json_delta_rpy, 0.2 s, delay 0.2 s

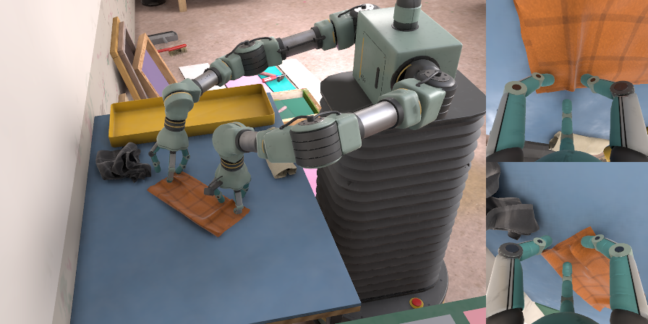R 703 -25 25, 25 15 -96, -85 50 -15, 53, tips 0 -35 146, 29 17 146, -30 18 147. L 529 138 19, 3 -13 -99, 93 -36 7, 49, tips 0 33 146, 28 -15 146, -28 -16 146. Base. Camera 619 1151 961, -10 -78 -62, -98 16 -5

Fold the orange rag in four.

{"right": {"position": {"x": 1.7, "y": -4.7, "z": -0.9}, "grip": 0.38}, "left": {"position": {"x": -2.0, "y": 2.5, "z": 0.2}, "grip": 0.37, "index": {"index_x": 0.2, "index_y": -1.1, "index_z": -0.7}}}
